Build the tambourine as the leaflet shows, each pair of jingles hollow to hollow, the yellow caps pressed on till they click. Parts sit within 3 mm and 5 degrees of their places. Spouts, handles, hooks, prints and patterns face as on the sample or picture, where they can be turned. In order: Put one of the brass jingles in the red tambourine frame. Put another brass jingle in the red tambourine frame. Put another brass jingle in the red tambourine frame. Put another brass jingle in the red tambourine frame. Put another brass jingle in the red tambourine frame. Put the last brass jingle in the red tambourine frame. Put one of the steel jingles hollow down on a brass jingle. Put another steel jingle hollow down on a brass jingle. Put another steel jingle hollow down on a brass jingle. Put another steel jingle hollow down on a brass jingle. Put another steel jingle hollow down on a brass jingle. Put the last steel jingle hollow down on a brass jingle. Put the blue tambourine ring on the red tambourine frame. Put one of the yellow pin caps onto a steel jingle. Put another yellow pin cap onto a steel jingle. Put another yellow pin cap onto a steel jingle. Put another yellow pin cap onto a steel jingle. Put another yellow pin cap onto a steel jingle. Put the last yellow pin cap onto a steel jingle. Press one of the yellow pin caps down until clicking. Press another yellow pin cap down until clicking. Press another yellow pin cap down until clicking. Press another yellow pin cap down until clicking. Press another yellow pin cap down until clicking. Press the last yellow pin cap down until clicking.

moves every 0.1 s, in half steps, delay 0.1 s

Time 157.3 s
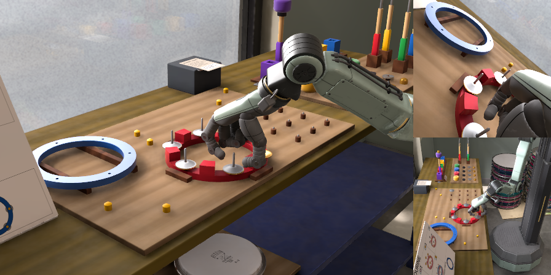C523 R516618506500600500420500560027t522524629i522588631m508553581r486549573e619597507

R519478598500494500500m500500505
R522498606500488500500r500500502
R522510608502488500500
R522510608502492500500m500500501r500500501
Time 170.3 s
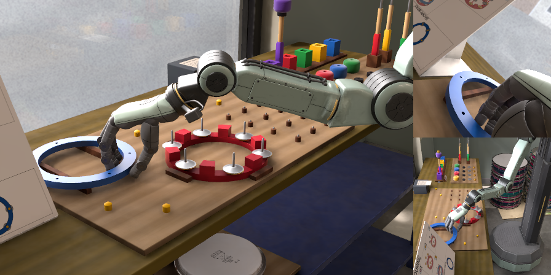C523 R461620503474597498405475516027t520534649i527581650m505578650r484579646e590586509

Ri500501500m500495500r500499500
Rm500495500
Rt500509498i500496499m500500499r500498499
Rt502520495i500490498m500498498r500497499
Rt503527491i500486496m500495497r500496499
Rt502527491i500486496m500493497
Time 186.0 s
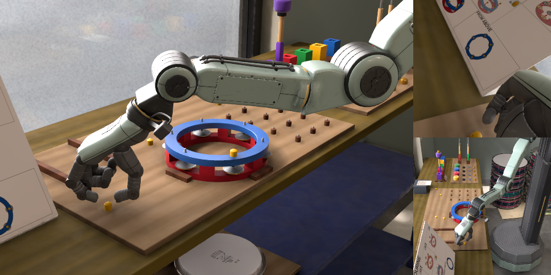C523 R457623474500600500400500502014t522533629i523580631m508553589r486549579e571570496

R498524502t500504500i501495500
R500522502t500504500i501495500
R500512500i501495500
R500506500t500502500i500495500
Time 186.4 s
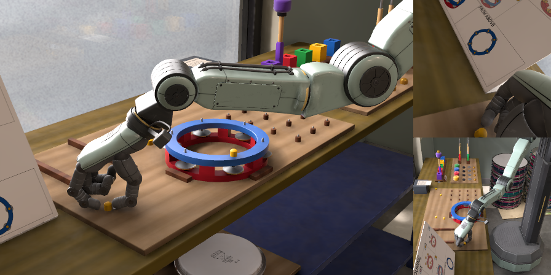C523 R457627474500600500400500502008t522537629i524575631m508553589r486549579e571570496

Rt500502500i500495500
Rt500502500i500495501
Rt500503500i501496501
Rt500500499i500499499
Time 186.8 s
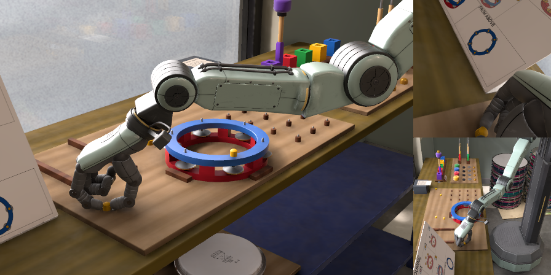C523 R456627474500600500400500502003t522539629i524569631m508553589r486549579e571570496

Rt500502498i500498498m500500496r500500497
Ri500498498
R502500500t501504498i501496499m500500496r500500496
R504490502t501504499m500500496r500500497
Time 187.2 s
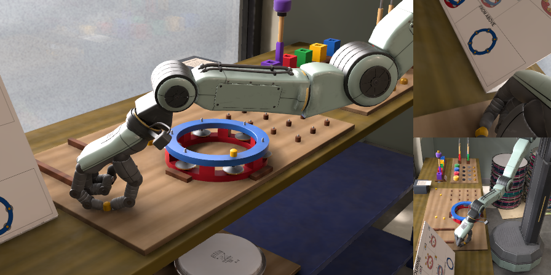C523 R457628474500600500400500502003t522539628i525569630m508553586r486549577e571570496

R507478507m500500496r500500497
R523468528i500497499m500500496r500500497
R541462546m500500496r500501497
R557462560
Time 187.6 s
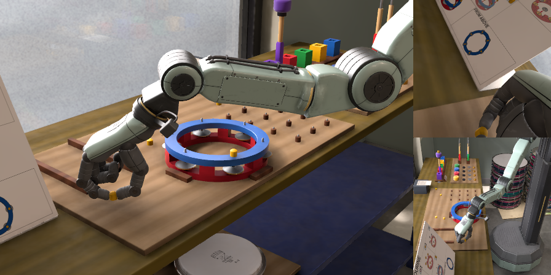C523 R460623478500600500400500502002t522540628i525568630m508553581r486549573e574573498

R564462571m500501498r500501498
R569466575
R571466577r500501498
R573468576
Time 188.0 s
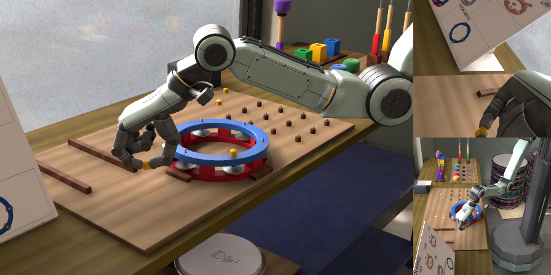C523 R475614493499600500400499502003t522540628i524568631m508554578r486550570e586583505

R571472577
R557490564
R539512544
R521518522
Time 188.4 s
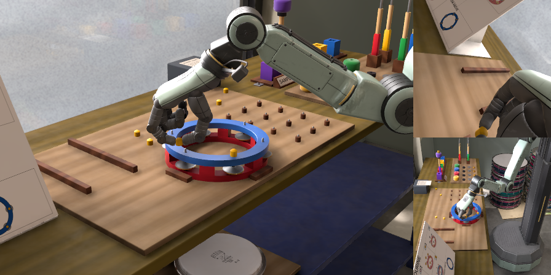C523 R489611508499600500400499502003t522540628i524568631m508554578r486551569e597589511

R507508507
hold
hold
R500504502
R500510504
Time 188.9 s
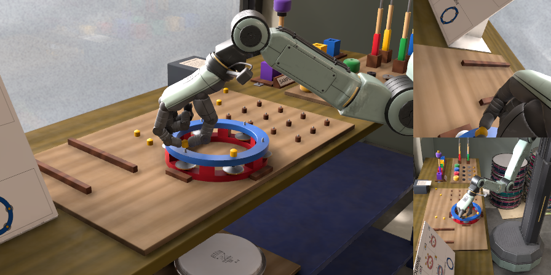C523 R490612510500600500400500502003t522540628i524568631m508554578r486551569e599590512

R500512502
R500508500
R500504500
hold
